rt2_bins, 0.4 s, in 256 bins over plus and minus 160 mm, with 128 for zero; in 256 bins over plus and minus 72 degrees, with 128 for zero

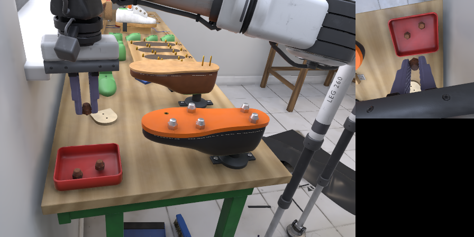R 869 -245 138, 0 0 -100, 97 -26 -1, 15. Camera 998 188 395, -52 -67 -53, -82 56 10

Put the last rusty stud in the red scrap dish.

0 139 124 99 128 128 125 238
